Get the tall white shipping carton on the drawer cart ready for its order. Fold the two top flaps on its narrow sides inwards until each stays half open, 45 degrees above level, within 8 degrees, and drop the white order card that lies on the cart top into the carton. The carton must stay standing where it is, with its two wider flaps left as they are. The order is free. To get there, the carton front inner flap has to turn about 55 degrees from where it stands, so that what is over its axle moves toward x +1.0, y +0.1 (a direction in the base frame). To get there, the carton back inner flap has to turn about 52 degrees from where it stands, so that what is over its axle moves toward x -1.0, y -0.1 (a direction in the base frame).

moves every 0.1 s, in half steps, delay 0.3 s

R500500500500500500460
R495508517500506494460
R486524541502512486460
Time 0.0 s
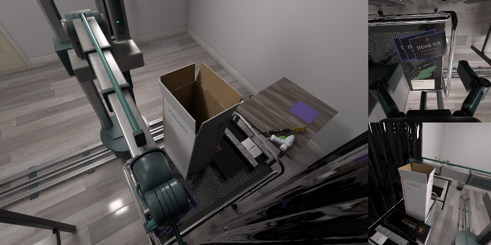C554 R503651268500600500413500451096e491596290

R475538570502522477460
R469548589503528470460
R466554597505532466460
R465556599504532463460
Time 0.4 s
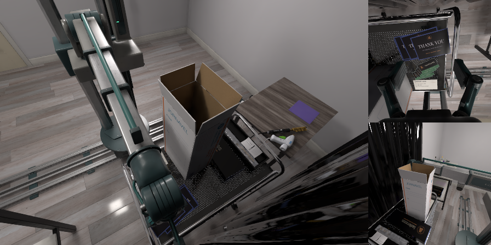C554 R501655274507600501410506457071e485599296

R466556597503532465460
R465556599503532465472
R465556599505532466500
R466556597506532464500
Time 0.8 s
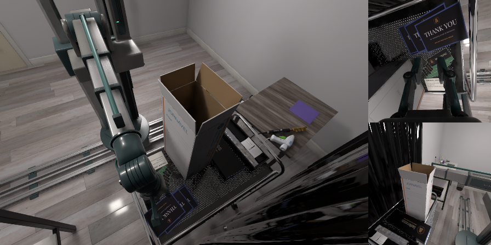C554 R495664291527596499407526475013e469609314

R466556597506532464500
R465558599503532465500
R466558600503532465500
R466560597505532466500
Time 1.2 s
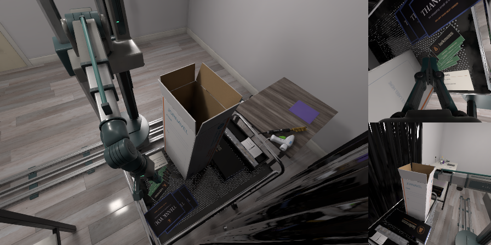C554 R489674308546589495411546494000e453621334

R471556580503530467500
R479550560503528470500
R488536536502522477500
hold
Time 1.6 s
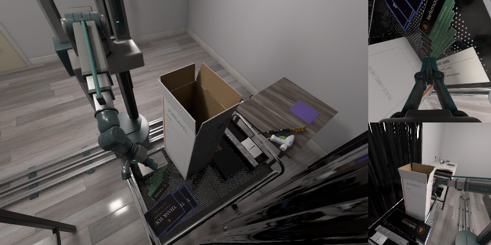C554 R483685325562577486424563511000e439634355

hold
R500500500501500499500
hold
hold
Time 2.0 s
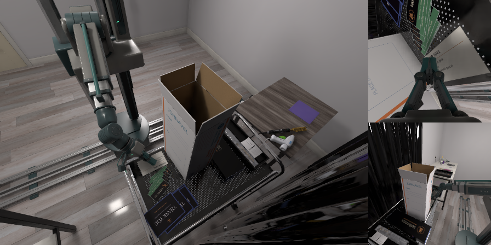C554 R482689329568571481432571519000e435641362

hold
R499504501
R497508503
R497512503
R497512503
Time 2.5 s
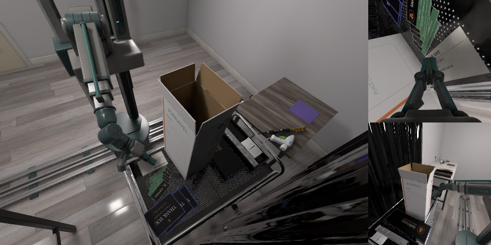C554 R482689329568571481432571519000e435641362

R497514503
R497514503
R497514503
R499512501
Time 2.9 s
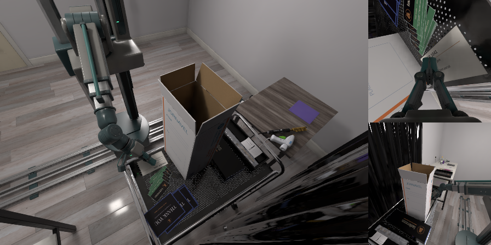C554 R481691330568571481432571519000e434642362

R499510501
R501510501
R501512501
R500512500
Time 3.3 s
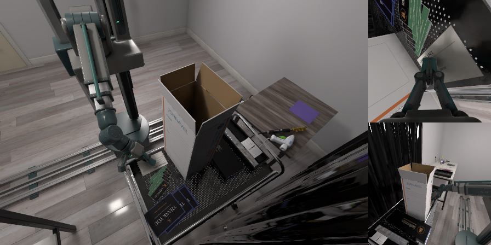C554 R481694330568571481432571519000e434644363

R500510500
R500500500
hold
hold
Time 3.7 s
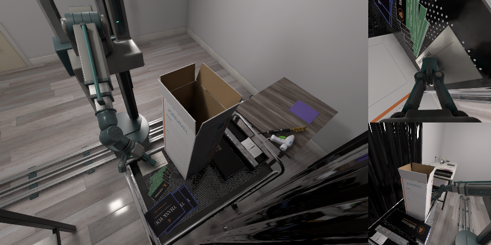C554 R481695330569570481432571519000e434645363

R500500500
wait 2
R500502500
R500508500
R495510509
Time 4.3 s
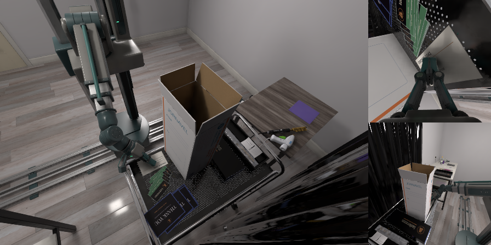C554 R481694330568571481432571519000e434645363

R488510522501502501500
R479508537
R473506549
R473506552
R475504548
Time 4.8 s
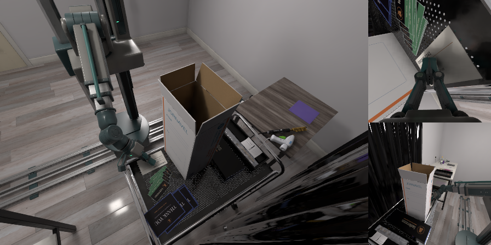C554 R479695333568570480433571520000e433645365

R481504537
R487504523
R495504511
hold
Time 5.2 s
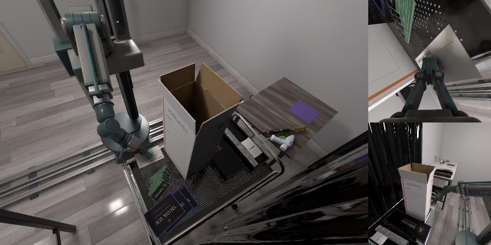C554 R475694340568571481432571520000e429644373

hold
R501486499495500487500
R501474499492498473500
R487474505490498464500
R471484514489500462500
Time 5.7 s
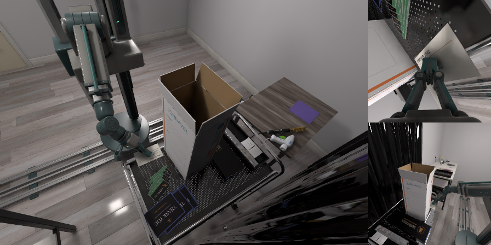C554 R475694342568571481432571520000e428644374

R458494521489500462500
R453498524489500462500
R453498524489500462500
R453498524489500462500
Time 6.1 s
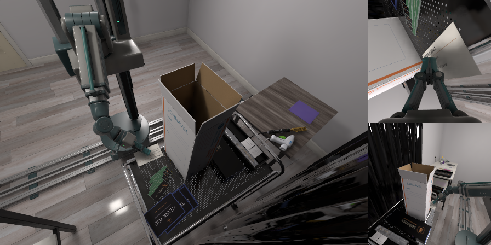C554 R472691343581554478448584515000e419650378

R453498524489500462500
R453498524489500462500
R454498523489500465500
R458498521491500469500
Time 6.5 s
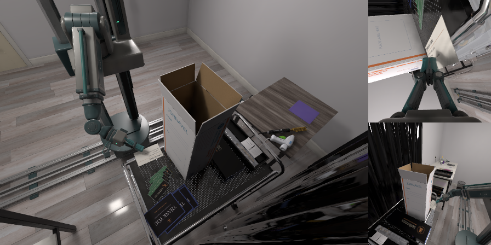C554 R464690347591533475469595509000e408659383

R474500514494500480500
R488500507
hold
hold
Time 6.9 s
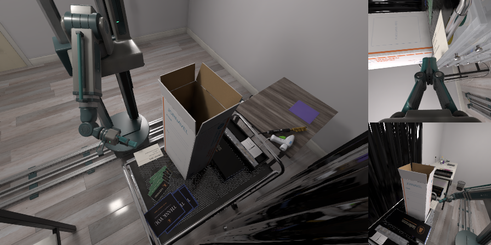C554 R456690351596512473489599503000e400668386

hold
R500514500501498499520
R501528501
R501538499
R504538496
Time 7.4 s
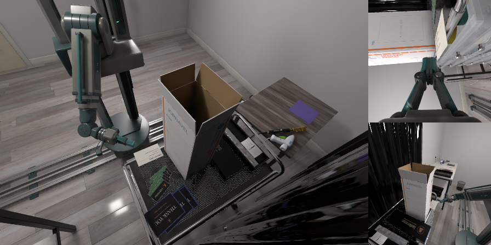C554 R455690352596509473491600502000e400669386

R511528488
R518518481
R523508475
R526504472
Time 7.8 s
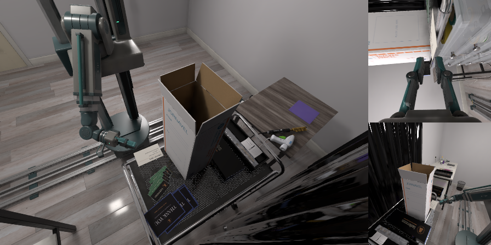C554 R455696351596509474492600502020e401675384

R526500472
R523500475
R515498484
R507500493
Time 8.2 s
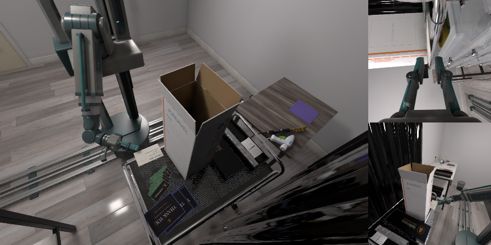C554 R459698347596509474491600502020e404676380

hold
hold
R500500500500500500480
hold
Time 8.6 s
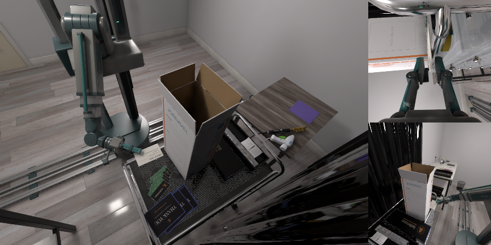C554 R462698345596509474491600502020e406676378

hold
hold
hold
hold
hold
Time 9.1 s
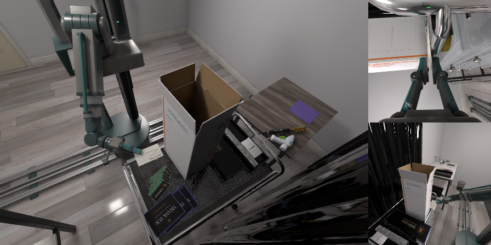C554 R462697345596509474492600502001e406676378

hold
R499502499
R499492499
R497476497
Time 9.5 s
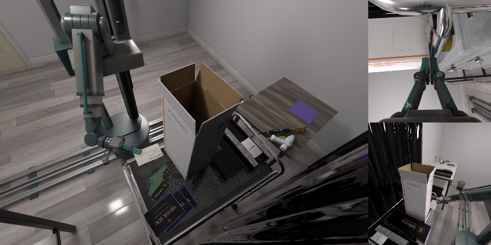C554 R462697345596507474493600502000e406676378

R496458499
R496444499500502500500
R496440499
R497444497
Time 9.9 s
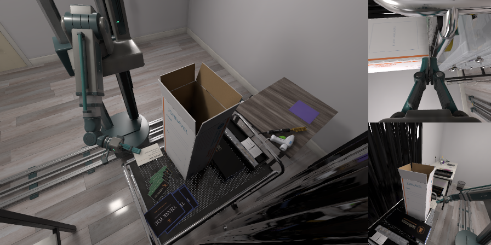C554 R461694344596509474491600503000e405673378

R499462499
hold
hold
hold
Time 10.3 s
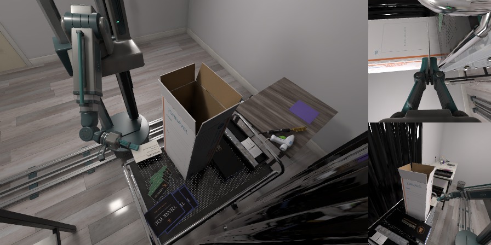C554 R461684344596509473491600503000e405664379

R500500500
R500494500499498501500
R500470497496494504500
R504438493492488509500
R507406487489482515500
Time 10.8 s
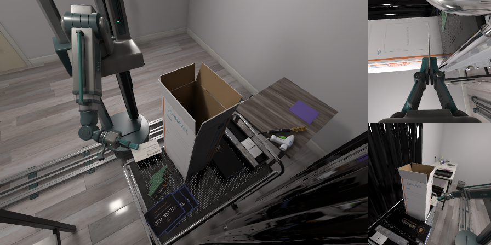C554 R461684344596509473492600502000e405664379

R511386480485480519500
R513378471482482522500
R517374467482486522500
R519374463482490522500
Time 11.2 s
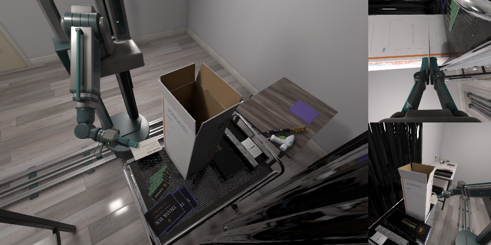C554 R462673342597514480485599497000e405649374

R519374463481492523500
R520376464480494525500
R523374467480496525500
R522372471480498525500
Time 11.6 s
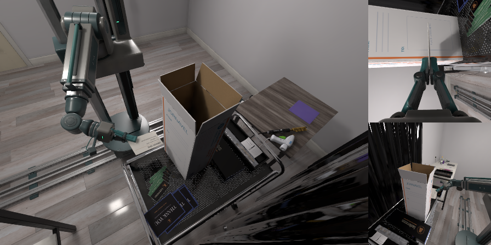C554 R464651337596526487472595485000e408626368

R522372474480500525500
R521372478478500523500
R522370482478500523500
R522370488478502523500
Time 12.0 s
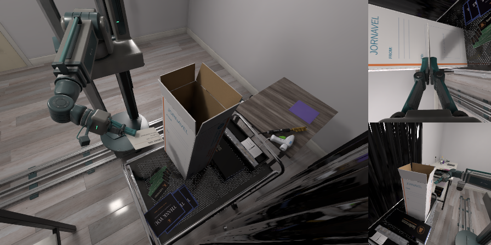C554 R468629331590540485457586473000e414603364

R522370491480502525500
R524370492478502523500
R524370492477502525500
R528370493477502525500
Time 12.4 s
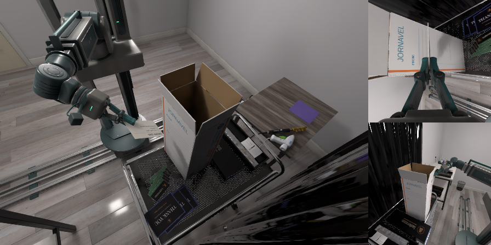C554 R472606328583551479445575463000e420580364

R532372498478502526500
R541374500478502526500
R548378504478502526500
R561386511477502528500
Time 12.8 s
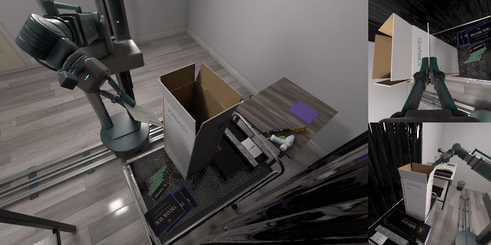C554 R476584327574560470434559454000e428557366

R574396517477502528500
R591416528477500528500
R606438536477500528500
R613470543478500526500
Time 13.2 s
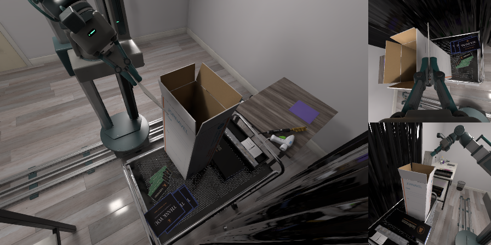C554 R484563328563567461425541449000e442536370

R615496547480500528500
R605530546481498526500
R592552542482498525500
R568562533487498520500
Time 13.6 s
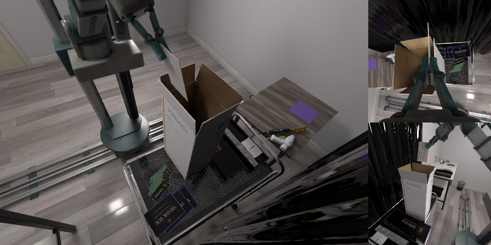C554 R503553335551571451419520445000e464528379

R546558524489498515500
R523538513
hold
hold
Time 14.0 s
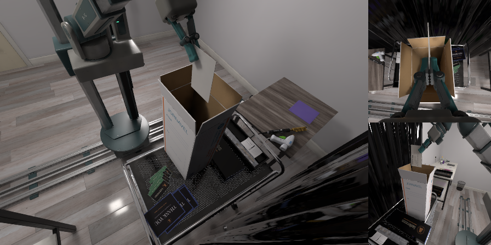C554 R518561341541572444418503443000e480535388

hold
R501500499501500501518
hold
hold
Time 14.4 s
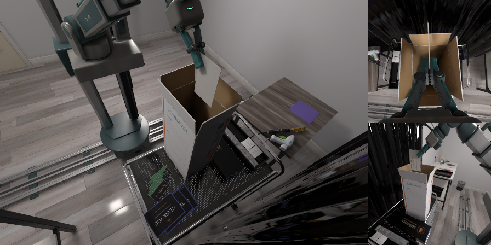C554 R520565343540572443418500443000e481537389

hold
hold
hold
hold
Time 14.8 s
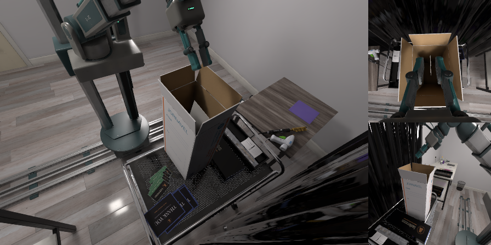C554 R520565343539573444418500443024e481537388

hold
hold
hold
hold
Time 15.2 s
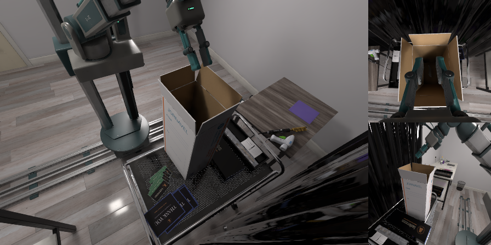C554 R520565343539573444418500443024e481537388

R516512477510502507476
R532522451520502513500
R550534423530502520500
R558538412535500524500
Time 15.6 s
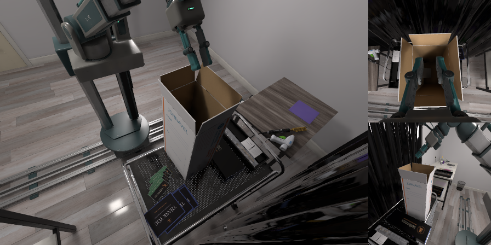C554 R520565342539573444418500443024e482537387

R561542409538500527500
R561542409540500527500
R555550418536500526500
R546556433530500520500
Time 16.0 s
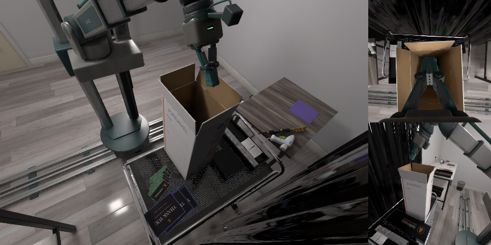C554 R529572328528587460418500443000e498534366

R524562465519500512500
R505562494
R485542522503500503500
R473518538
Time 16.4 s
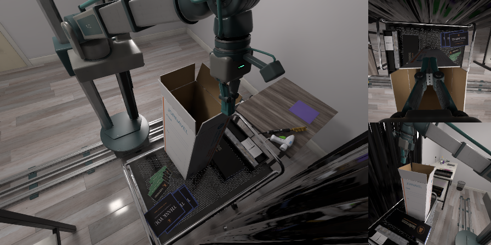C554 R538581316515596477418500443000e513536345

R469504545
R469504545
R473510540
R477514533
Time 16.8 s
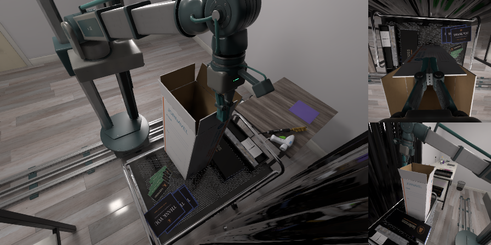C554 R534586321514597479418500443000e510541349

R485512522
hold
hold
hold
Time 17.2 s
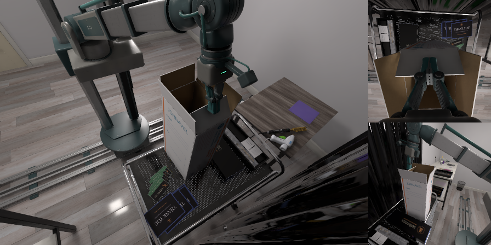C554 R530588327514597479418500443000e505543355

R503468497499500499500
R501440499497500497500
R481432526496500496500
R458450562493500496500
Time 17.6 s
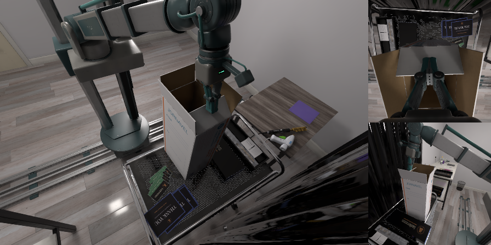C554 R530588327515597478418500443000e505542355

R437472594493500496500
R427488607493500496500
R424498613494500495500
R424500613494500495500
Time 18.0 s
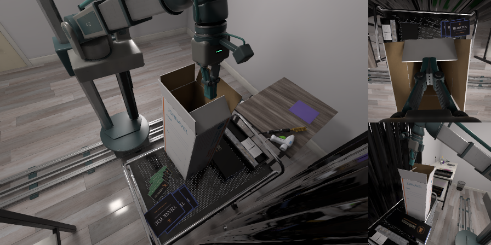C554 R524578335517595475417500443000e499535365

R424502610496500496500
R428504606494500497500
R442524585
R458544562497500497500
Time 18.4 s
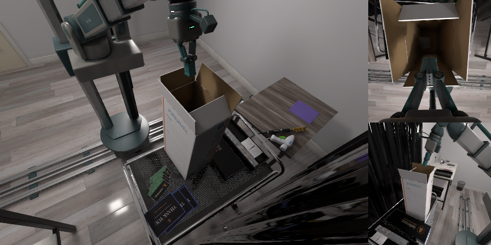C554 R511577355520594471417500443000e484537385

R482556527
R501554499
R518534473
R527514460
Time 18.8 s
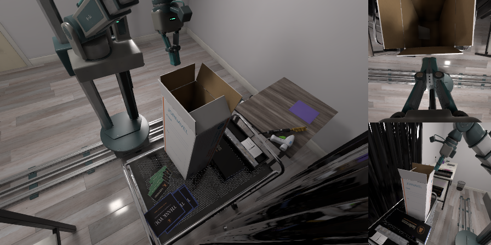C554 R503583367521593469418500443000e474544398

R532502454
R531504455
R527510460
R522514468
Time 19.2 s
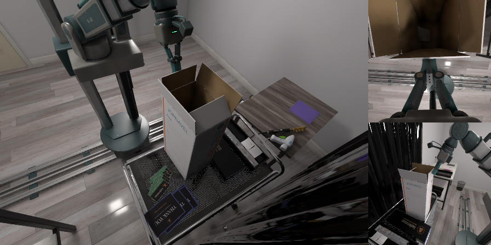C554 R507587361521593469418500443000e478547392

R513510480
hold
hold
R500500500
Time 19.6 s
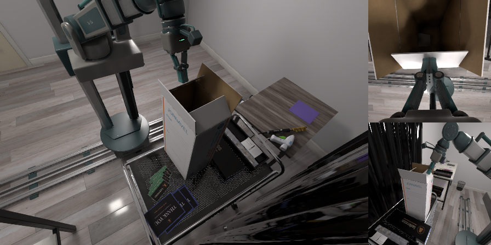C554 R511589355521593469418500443000e482548387

hold
R497498503500500500540
R488482519500500500540
R476464538500500500540
R462446558500500500540
R454436567500500500540
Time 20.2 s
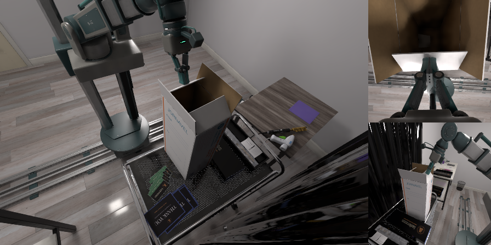C554 R511589355521593469418500443000e481548387

R455438565500500500540
R462448555500500500540
R477468533500500500540
R489486515501500501533
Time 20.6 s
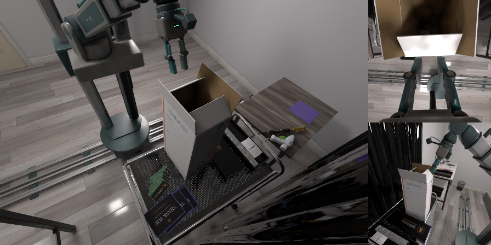C554 R504580365522593469418500443042e475540397

hold
hold
hold
hold
